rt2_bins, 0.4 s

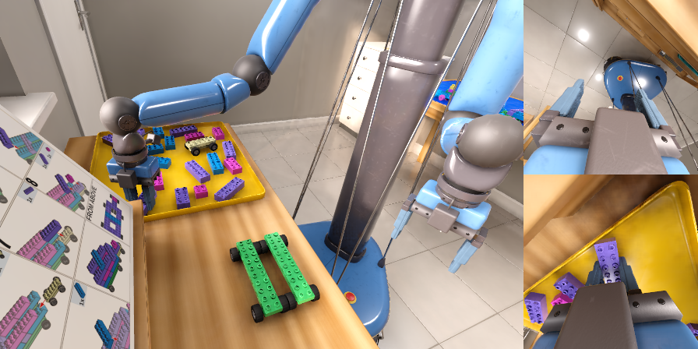R 601 -276 21, 0 0 -100, 66 -75 0, 31. L 296 261 94, 0 0 -100, 0 -100 0, 94. Base. Camera 773 262 472, -61 -55 -57, -70 71 7

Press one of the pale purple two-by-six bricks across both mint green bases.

0 128 128 155 128 128 128 255 128 128 128 128 128 128 0 128 128 128
